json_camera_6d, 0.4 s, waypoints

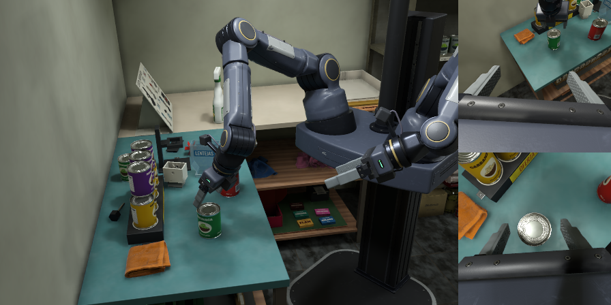R -58 119 1212, -36 66 66, 61 -37 70, 83. L 239 52 963, -81 38 46, 42 -19 89, 110. Base. Camera 766, -4 -90 -44
{"right": {"position": [-0.058, 0.119, 1.212], "rotation": [-0.710, -0.651, 0.268, 0.607, -0.372, 0.703], "gripper": 0.083}, "left": {"position": [0.239, 0.052, 0.963], "rotation": [-0.423, -0.906, 0.002, 0.416, -0.192, 0.889], "gripper": 0.110}, "base": [0.000, 0.000, 0.000]}

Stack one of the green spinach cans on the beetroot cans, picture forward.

{"right": {"position": [-0.050, 0.130, 1.207], "rotation": [-0.710, -0.650, 0.271, 0.609, -0.372, 0.701], "gripper": 0.083}, "left": {"position": [0.239, 0.052, 0.963], "rotation": [-0.422, -0.907, 0.003, 0.416, -0.190, 0.889], "gripper": 0.110}, "base": [0.000, 0.000, 0.000]}
